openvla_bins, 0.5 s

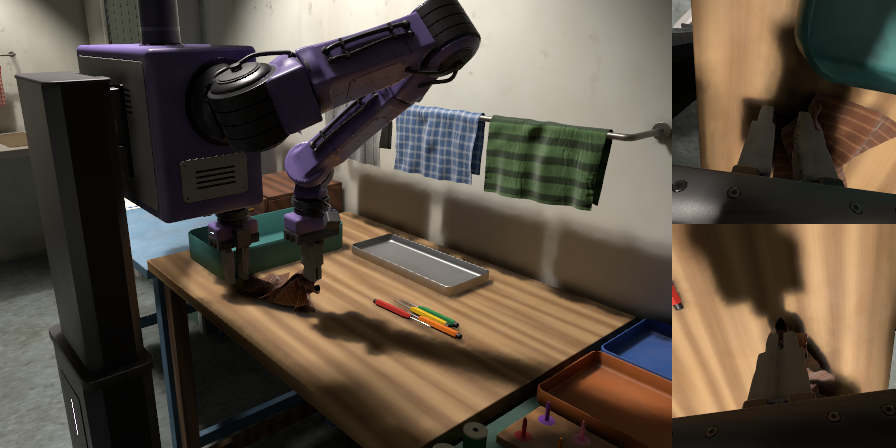R -45 94 1118, 1 95 32, -79 20 -58, 3. L -214 110 1249, 1 95 32, 79 -21 57, 22. Base. Camera 536, -1 -95 -32

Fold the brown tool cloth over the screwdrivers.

128 128 128 128 128 128 10 128 110 132 128 128 128 67 128 128 128
